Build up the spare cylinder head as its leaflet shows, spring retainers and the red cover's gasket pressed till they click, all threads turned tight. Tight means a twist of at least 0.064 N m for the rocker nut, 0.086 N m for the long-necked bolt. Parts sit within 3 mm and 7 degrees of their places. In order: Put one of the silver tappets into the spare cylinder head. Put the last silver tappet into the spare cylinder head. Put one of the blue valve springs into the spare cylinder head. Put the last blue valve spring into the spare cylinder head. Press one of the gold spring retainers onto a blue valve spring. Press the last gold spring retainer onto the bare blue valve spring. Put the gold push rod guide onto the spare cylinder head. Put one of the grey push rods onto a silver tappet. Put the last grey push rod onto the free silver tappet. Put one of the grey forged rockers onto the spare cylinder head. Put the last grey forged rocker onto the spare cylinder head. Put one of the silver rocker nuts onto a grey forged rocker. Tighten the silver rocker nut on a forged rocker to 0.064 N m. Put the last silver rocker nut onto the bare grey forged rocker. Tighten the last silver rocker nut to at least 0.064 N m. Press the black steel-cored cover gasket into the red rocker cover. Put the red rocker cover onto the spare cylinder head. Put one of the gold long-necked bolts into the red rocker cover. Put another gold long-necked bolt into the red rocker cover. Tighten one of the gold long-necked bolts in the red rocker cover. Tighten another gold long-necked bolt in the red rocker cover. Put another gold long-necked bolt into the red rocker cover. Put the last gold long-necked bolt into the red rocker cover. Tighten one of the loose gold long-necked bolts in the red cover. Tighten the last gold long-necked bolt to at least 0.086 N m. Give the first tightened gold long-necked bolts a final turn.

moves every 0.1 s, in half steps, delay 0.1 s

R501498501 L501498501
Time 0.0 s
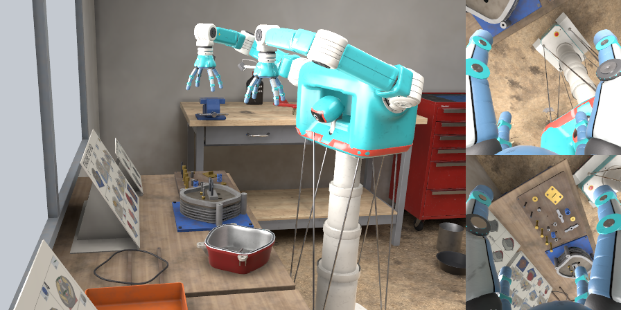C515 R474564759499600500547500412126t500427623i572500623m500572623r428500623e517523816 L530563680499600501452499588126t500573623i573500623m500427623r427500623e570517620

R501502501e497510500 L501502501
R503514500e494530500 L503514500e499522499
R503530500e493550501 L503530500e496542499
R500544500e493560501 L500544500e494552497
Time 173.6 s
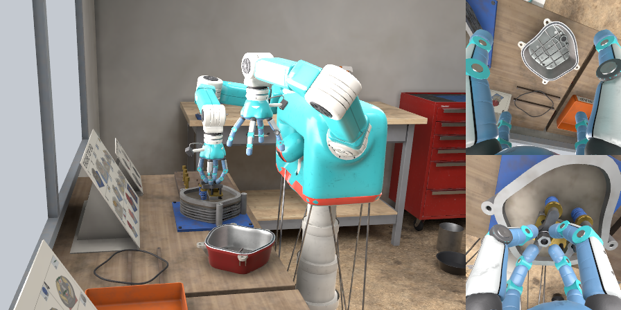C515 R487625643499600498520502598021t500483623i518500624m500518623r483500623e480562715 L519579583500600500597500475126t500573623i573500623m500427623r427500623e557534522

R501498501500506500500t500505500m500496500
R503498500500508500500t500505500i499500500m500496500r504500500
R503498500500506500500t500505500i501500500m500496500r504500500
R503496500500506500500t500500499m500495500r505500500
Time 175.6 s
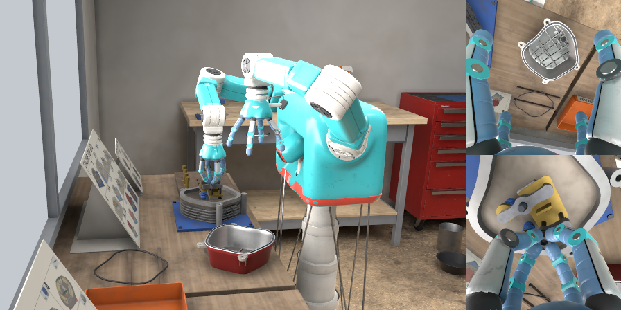C515 R487625643499600498524498403009t500490623i512500623m500512623r488500622e482553714 L519579583500600500597500475126t500573623i573500623m500427623r427500623e557534522

R503496500501608499500e506480494
R503496500499610499500
R503498500500610500500
R501498501500608500500
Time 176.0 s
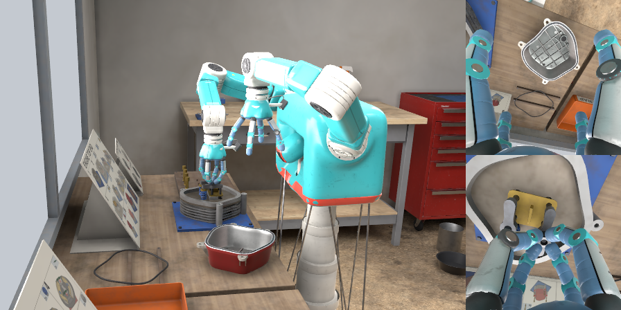C515 R487625643499600498445498417009t500490623i512500623m500512623r489500622e483550713 L519579583500600500597500475126t500573623i573500623m500427623r427500623e557534522

R501498501500608500500e507480493
R501498501499608499500
R501498501499608499500
R501498501501608499500e509478492
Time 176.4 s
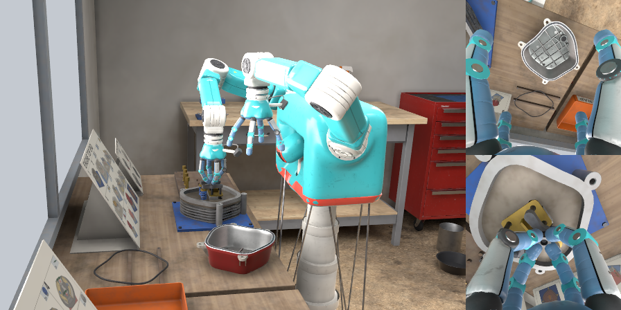C515 R487625643499600498401499483009t500490623i512500623m500512623r489500622e485546712 L519579583500600500597500475126t500573623i573500623m500427623r427500623e557534522

R501498501501610499500
R501498501500610500500
R501498501500608500500e511478489
R501498501500608500500
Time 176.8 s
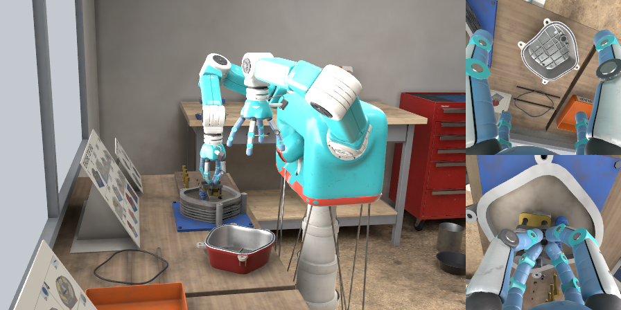C515 R487625643499600498421501561009t500490623i513500623m500512623r489500622e487541709 L519579583500600500597500475126t500573623i573500623m500427623r427500623e557534522

R501498501500602500500
R500498503500564500500
hold
hold
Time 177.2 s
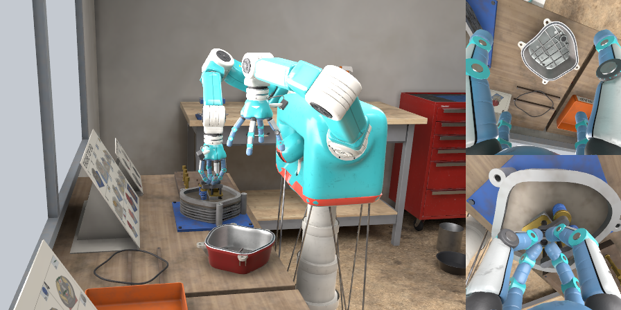C515 R487625643499600498468502595009t500489623i512500623m500512623r489500622e489538708 L519579583500600500597500475126t500573623i573500623m500427623r427500623e557534522

hold
R501498501500496500500t500506497i491500496m500491495r508500496
R501498501500488500500t500499500i499500500m500499500r501500500
R500498503501454501500t500498500i501500500m500501500r499500500e497506503
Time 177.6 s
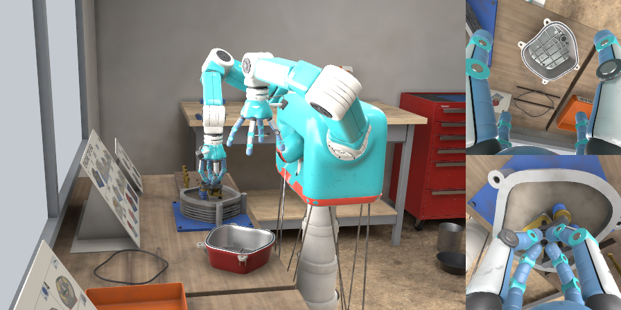C515 R487625643499600498465502594010t500489623i513500623m500512623r488500623e488538708 L519579583500600500597500475126t500573623i573500623m500427623r427500623e557534522

R501498501501416501500t500498500i502500500m500503500r498500500
R501498501500398500500t500497499i503500499m500504499r497500499
R501498501500392500500i503500500m500504500r496500500e489522511
R500498500500392500500t500497500i502500500r497500500
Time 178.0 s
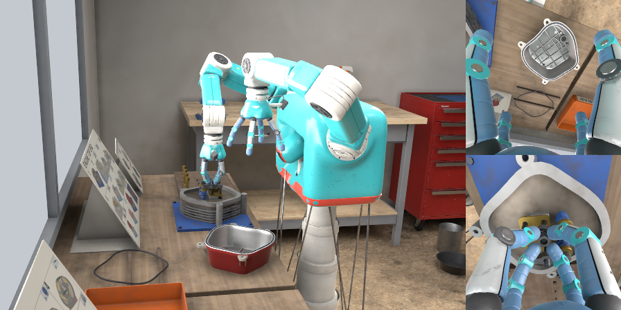C515 R487625644499600498412500548017t500485623i516500623m500516622r485500622e486542710 L519579583500600500597500475126t500573623i573500623m500427623r427500623e557534522

R503496497500392500500
R503496500499390501500r499500500e491520508
R501498501499390501500t500499500i501500500
R500498500501392501500r499500500
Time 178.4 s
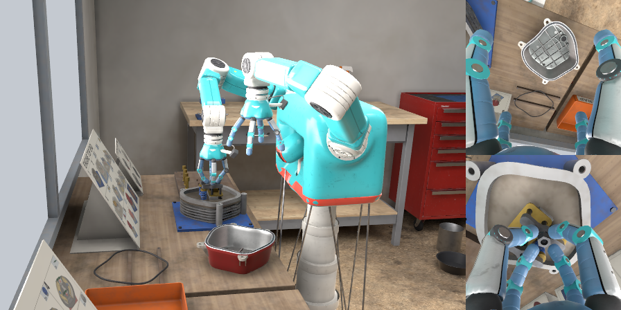C515 R487625643499600498405499468020t500483623i517500623m500517623r483500623e484547712 L519579583500600500597500475126t500573623i573500623m500427623r427500623e557534522

R501498499501392501500m500501500e494516503
R501498499500392500500
R503496500500392500500
R501498501499392501500e496516504
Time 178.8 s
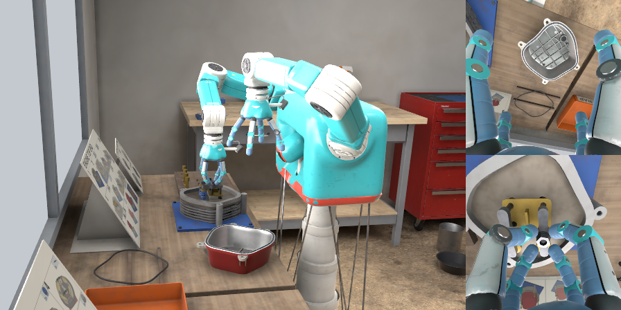C515 R487625643499600498459498409022t500482623i518500623m500518623r483500623e483552713 L519579583500600500597500475126t500573623i573500623m500427623r427500623e557534522

R501498501499392501500
R503496500500392500500
R501496499501392501500e497512500
R500498500500390503500
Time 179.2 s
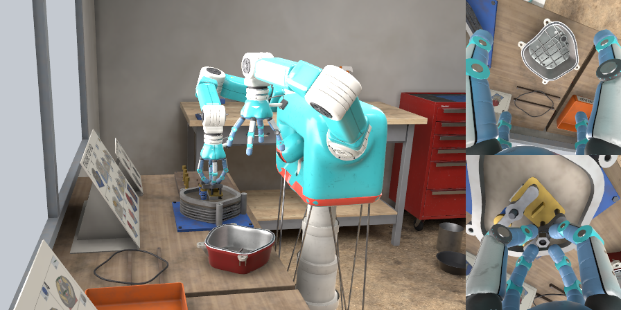C515 R487625643499600498538499408022t500482623i518500623m500518623r483500623e482555714 L519579583500600500597500475126t500573623i573500623m500427623r427500623e557534522

R501498501499390501500
R501498501500392500500e497510503
R503498500501392501500
R503496497500392503500
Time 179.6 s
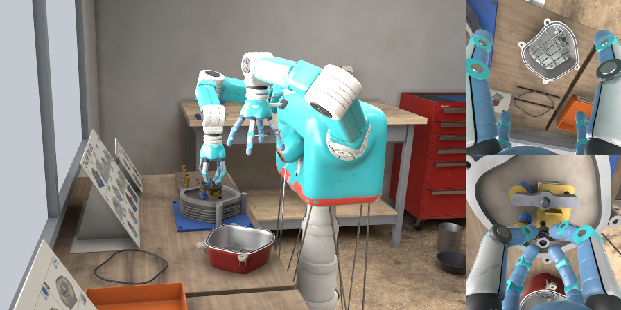C515 R487625643499600498594500466022t500482623i518500623m500518623r483500623e481557714 L519579583500600500597500475126t500573623i573500623m500427623r427500623e557534522

R503498500500392500500
R501498501500392500500e499508501
R500498500499392501500
R501496501500390503500
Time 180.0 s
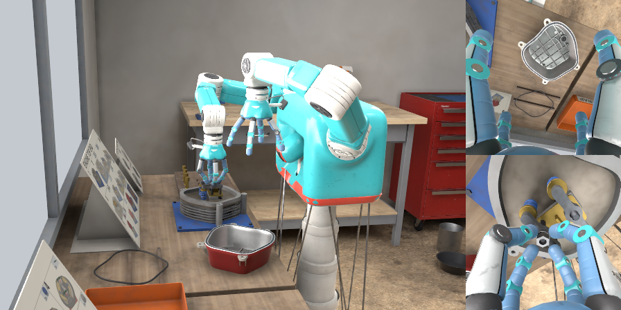C515 R487625643499600498589501545022t500482623i518500623m500518623r483500623e481560715 L519579583500600500597500475126t500573623i573500623m500427623r427500623e557534522

R501496501501390501500
R503498500500392500500e499508501
R501498499500400500500
R501498501499436501500
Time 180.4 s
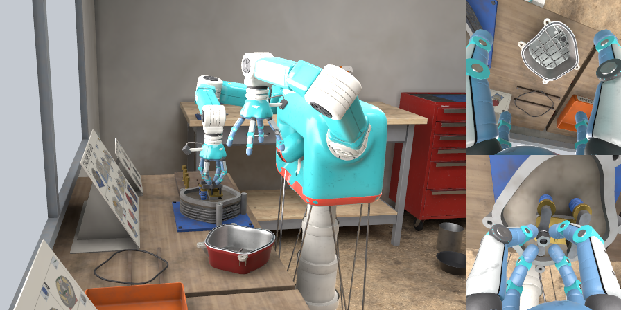C515 R487625643499600499529502596022t500482623i518500623m500518623r483500623e480562715 L519579583500600500597500475126t500573623i573500623m500427623r427500623e557534522

hold
hold
R501496499500500500500
hold
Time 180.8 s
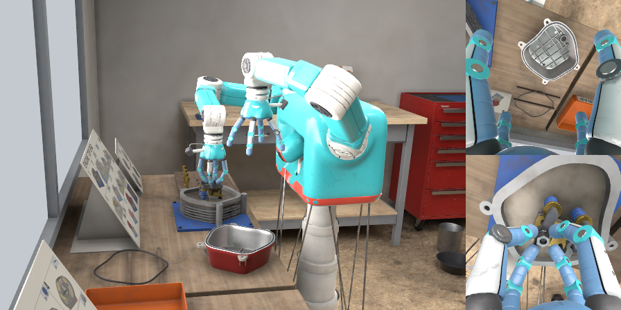C515 R487625643499600498520502598022t500482623i518500623m500518623r483500623e480562716 L519579583500600500597500475126t500573623i573500623m500427623r427500623e557534522

hold
R501498501500504500500t500504500i496500500m500497500r503500500
R501498501500506500500t500505500i495500500m500496500r504500500
R503498500500506500500t500505500i495500500
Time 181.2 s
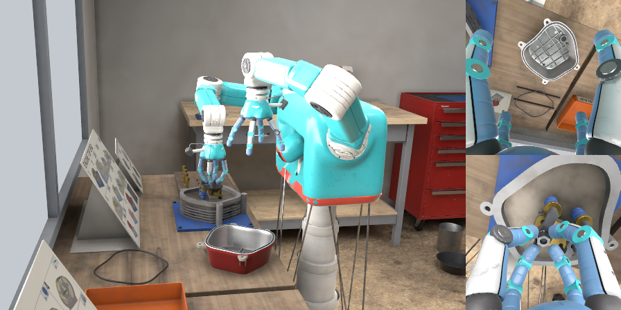C515 R487625643499600498522502598017t500485623i515500623m500516623r484500623e480562716 L519579583500600500597500475126t500573623i573500623m500427623r427500623e557534522

R503498500500508500500t500505500i495500500m500496500r504500500
R501498501500508500500t500499500i497500500m500496500r504500500
R501498501500512500500t500499499i500500499m500496500r504500500
R503498500500538500500t500502499i497500499m500499500r501500500
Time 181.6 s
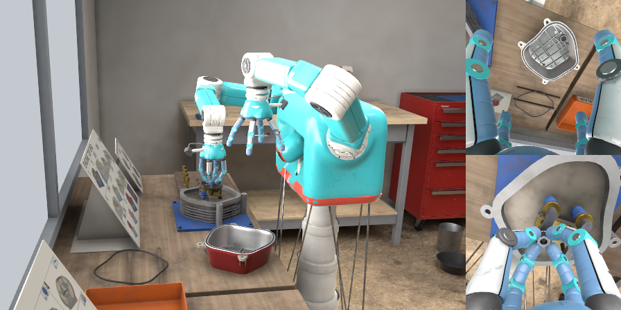C515 R487625643499600498529502596013t500486623i513500624m500513623r488500623e480562716 L519579583500600500597500475126t500573623i573500623m500427623r427500623e557534522

R503498500500566500500t500513494i483500491m500486492r514500492e501490499
R500498500501586499500t500521488i471500481m500474482r526500482
R501498501501596499500t500523485i467500475m500470476r530500476
R503496500500600500500t500523484i468500474m500470475r531500475e503486497
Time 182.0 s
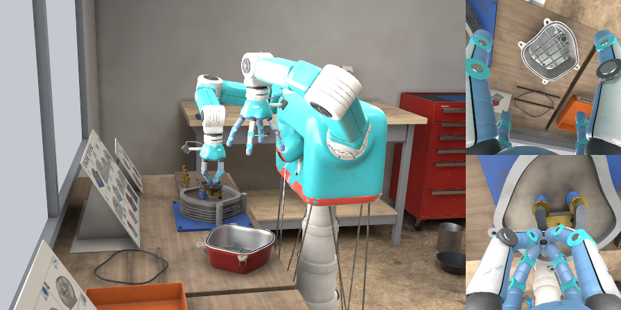C515 R487625643499600498578502563008t500489623i511500623m500511622r489500622e481561715 L519579583500600500597500475126t500573623i573500623m500427623r427500623e557534522

R503496500500602500500t500518489i474500482m500476483r524500483
R501496501500602500500
R501496501500602500500
R501496501499600499500e503486497
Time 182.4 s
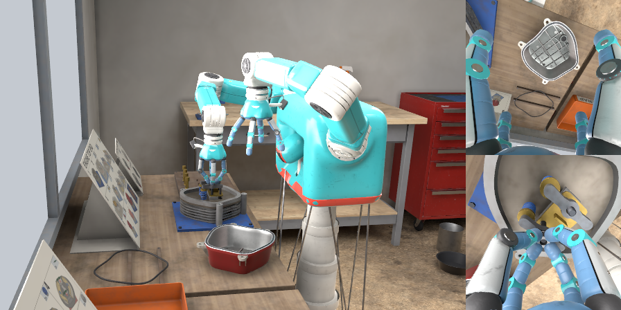C515 R487625643499600498600501491008t500489623i511500623m500511622r489500622e481559715 L519579583500600500597500475126t500573623i573500623m500427623r427500623e557534522

R501496501499600499500t500519487i472500480m500475482r526500481
R501496501501602499500t500518489i474500482m500477484r524500484
R503496500501602499500t500519487i472500480m500475482r525500481
R504496501500602500500t500518489i474501482m500476484r524501484e503488497
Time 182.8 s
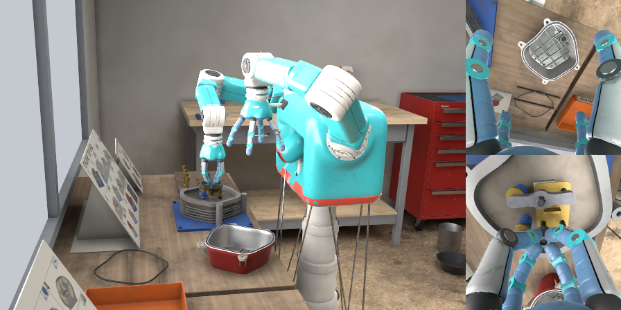C515 R487625643499600499565499424008t500489623i511500623m500511622r489500622e482556714 L519579583500600500597500475126t500573623i573500623m500427623r427500623e557534522

R504496501500600500500i474501482
R503496500499600499500t500519488i472501480m499475482r526501482e504482499
R503496500499602499500t500522485i470501476m499472478r529501478
R504496501500602500500t500521486i471501478m499473480r527501479
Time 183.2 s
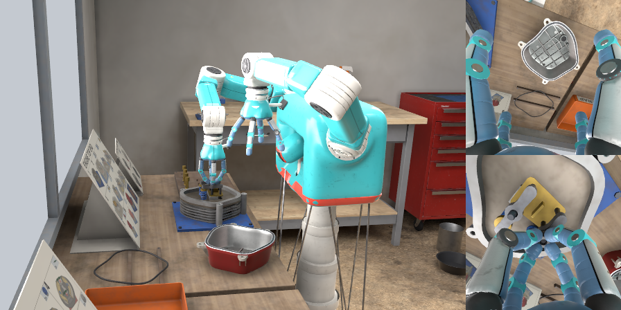C515 R487625643499600498494498400008t500489623i511500623m500511622r489500622e482553713 L519579583500600500597500475126t500573623i573500623m500427623r427500623e557534522

R503496500500600500500t500518489i474501482m499476484r524501483
R503496500500600500500t500520486i471501478m499473480r527501479e504486496
R503496500500598500500t500519488i472501480m499475482r526501482
R503496500500580500500t500518489i474501482m499476484r524501484e506482497
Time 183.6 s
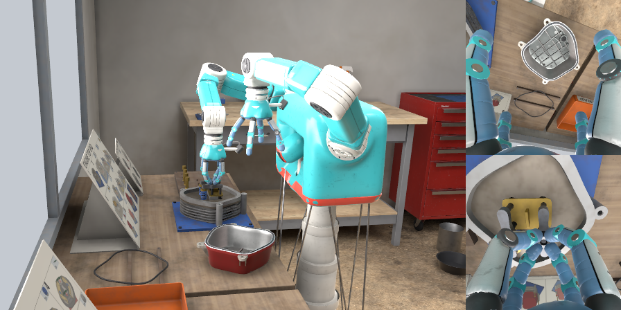C515 R487625643499600499427498431008t500489622i511500623m500511622r489500622e483550712 L519579583500600500597500475126t500573623i573500623m500427623r427500623e557534522

R501496501499562499500i474501482m499476484r524501484
R501496501499552499500t500519487i472501480m499475482r526501481
R501496501500550500500t500521485i469501476m499472478r529501478
R501496501500550500500t500523483i467501472m499469475r531501474
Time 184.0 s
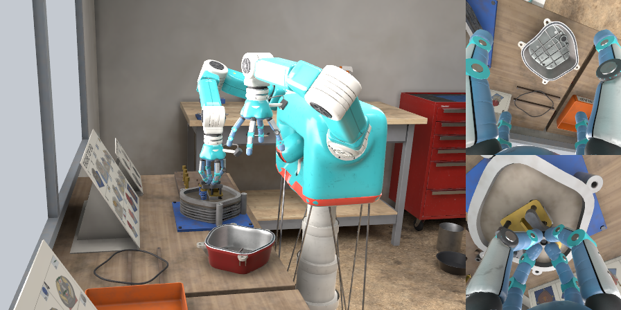C515 R487625643499600498405499467008t500490622i511500623m500511622r489500622e484548712 L519579583500600500597500475126t500573623i573500623m500427623r427500623e557534522

R501496501500550500500t500524482i465501470m499468473r532501473
R500496500500538500500t500523483i465501470m499467472r533502472e504490493
R497496500501524501500t500520486i466502471m499466473r531502474
R496500501501518501500i468500473m500465471
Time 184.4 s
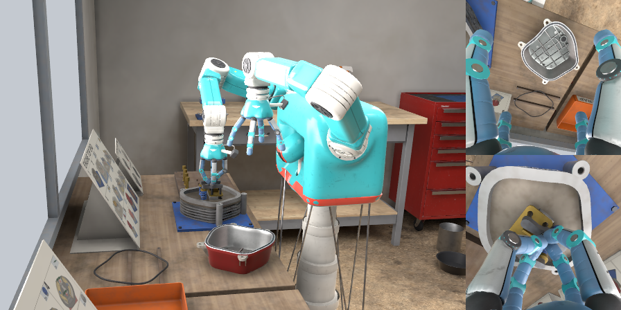C515 R488625643499600498400499495003t500497618i509500622m500514623r490500622e485546711 L519579583500600500597500475126t500573623i573500623m500427623r427500623e557534522

R494502503500518500500
R496504504500518500500
R496504504500518500500
R500498500500494500500
